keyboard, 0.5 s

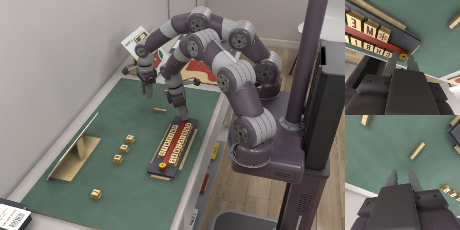R -135 904 1372, -1 100 0, 47 0 -88, 32. L 29 925 1240, 25 97 0, 0 0 100, 32. Base. Camera 991, -1 60 80, 100 2 0

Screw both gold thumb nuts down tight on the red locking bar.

R> d28 s22 q46 L> a27 r10 s82 k2 q41 j4
